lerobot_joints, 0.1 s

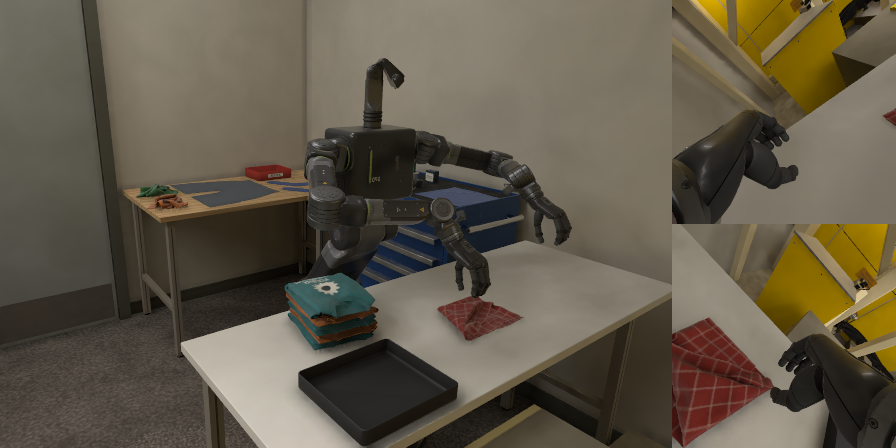R joints 74 34 -84 98 45 -65 57, 535 -90 932, 0 0 -100, 97 24 0, 35, tips 15 22 125, 21 72 126, 3 72 126, -13 72 122, -27 75 109. L joints 57 68 -62 114 42 -60 53, 509 315 987, 17 1 -99, -99 -1 -17, 39, tips 14 -20 125, 21 -74 125, 4 -74 125, -12 -74 121, -28 -77 109. Torso joints 343. Base. Camera 1322 -1121 1482, -77 57 -29, 59 81 2
{"right_j1.pos": 73.6, "right_j2.pos": 34.5, "right_j3.pos": -84.3, "right_j4.pos": 98.2, "right_j5.pos": 45.4, "right_j6.pos": -65.2, "right_j7.pos": 56.8, "right_grip.pos": 36, "right_thumb_x.pos": 14.5, "right_thumb_y.pos": 22.2, "right_thumb_z.pos": 124.7, "right_index_x.pos": 21.0, "right_index_y.pos": 71.8, "right_index_z.pos": 125.6, "right_middle_x.pos": 3.5, "right_middle_y.pos": 71.7, "right_middle_z.pos": 125.7, "right_ring_x.pos": -12.9, "right_ring_y.pos": 72.3, "right_ring_z.pos": 121.9, "right_little_x.pos": -27.4, "right_little_y.pos": 74.7, "right_little_z.pos": 109.2, "left_j1.pos": 57.5, "left_j2.pos": 67.6, "left_j3.pos": -61.9, "left_j4.pos": 114.0, "left_j5.pos": 41.9, "left_j6.pos": -60.0, "left_j7.pos": 52.7, "left_grip.pos": 41, "left_thumb_x.pos": 14.5, "left_thumb_y.pos": -19.6, "left_thumb_z.pos": 124.7, "left_index_x.pos": 21.1, "left_index_y.pos": -74.1, "left_index_z.pos": 125.4, "left_middle_x.pos": 3.7, "left_middle_y.pos": -74.1, "left_middle_z.pos": 125.4, "left_ring_x.pos": -12.3, "left_ring_y.pos": -74.5, "left_ring_z.pos": 121.4, "left_little_x.pos": -28.0, "left_little_y.pos": -76.8, "left_little_z.pos": 109.2, "t1.pos": 343.0, "forward.pos": 0.0, "left.pos": 0.0, "turn_left.pos": 0.0}

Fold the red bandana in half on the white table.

{"right_j1.pos": 73.0, "right_j2.pos": 35.0, "right_j3.pos": -84.0, "right_j4.pos": 98.2, "right_j5.pos": 44.3, "right_j6.pos": -66.2, "right_j7.pos": 59.0, "right_grip.pos": 36, "right_thumb_x.pos": 14.7, "right_thumb_y.pos": 22.3, "right_thumb_z.pos": 124.7, "right_index_x.pos": 20.9, "right_index_y.pos": 71.9, "right_index_z.pos": 125.6, "right_middle_x.pos": 3.5, "right_middle_y.pos": 71.4, "right_middle_z.pos": 125.6, "right_ring_x.pos": -12.9, "right_ring_y.pos": 71.9, "right_ring_z.pos": 121.8, "right_little_x.pos": -27.4, "right_little_y.pos": 74.0, "right_little_z.pos": 109.2, "left_j1.pos": 57.5, "left_j2.pos": 67.6, "left_j3.pos": -61.9, "left_j4.pos": 114.0, "left_j5.pos": 41.9, "left_j6.pos": -60.0, "left_j7.pos": 52.7, "left_grip.pos": 41, "left_thumb_x.pos": 14.6, "left_thumb_y.pos": -19.4, "left_thumb_z.pos": 124.7, "left_index_x.pos": 21.1, "left_index_y.pos": -73.5, "left_index_z.pos": 125.3, "left_middle_x.pos": 3.7, "left_middle_y.pos": -73.3, "left_middle_z.pos": 125.3, "left_ring_x.pos": -12.3, "left_ring_y.pos": -74.5, "left_ring_z.pos": 121.4, "left_little_x.pos": -28.0, "left_little_y.pos": -77.0, "left_little_z.pos": 109.2, "t1.pos": 343.0, "forward.pos": 0.0, "left.pos": -0.1, "turn_left.pos": 0.0}
